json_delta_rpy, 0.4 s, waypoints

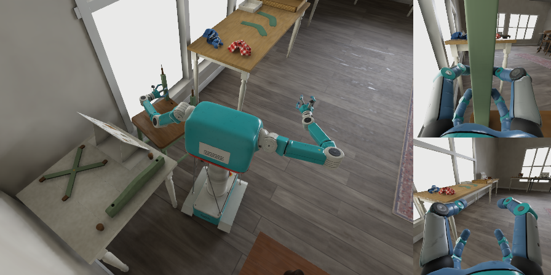R 500 -398 251, 97 26 0, 18 -68 -71, 73, tips 0 -43 123, 43 0 123, 0 43 123, -43 0 123. L 428 676 27, 93 -36 0, -25 -66 70, 50, tips 0 31 123, 33 0 123, 0 -32 123, -31 0 123. Base. Camera -826 -267 1302, 57 25 -78, 41 -91 1

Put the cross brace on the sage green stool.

{"right": {"position": {"x": 0.0, "y": 0.0, "z": 0.1}, "thumb": {"thumb_x": 0.0, "thumb_y": 0.1, "thumb_z": 0.0}, "index": {"index_x": 0.3, "index_y": 0.0, "index_z": 0.0}, "ring": {"ring_x": -0.3, "ring_y": 0.0, "ring_z": 0.0}}, "left": {"position": {"x": -60.1, "y": 25.3, "z": 37.6}, "rotation": {"roll": 3.5, "pitch": 1.7, "yaw": 0.3}, "grip": 0.70, "thumb": {"thumb_x": 0.0, "thumb_y": 19.4, "thumb_z": 0.1}, "index": {"index_x": 17.3, "index_y": 0.0, "index_z": 0.6}, "middle": {"middle_x": 0.0, "middle_y": -18.3, "middle_z": 0.5}, "ring": {"ring_x": -19.8, "ring_y": 0.0, "ring_z": 0.1}}, "base": {"forward": -0.1, "left": 0.0, "turn_left": 0.0}}
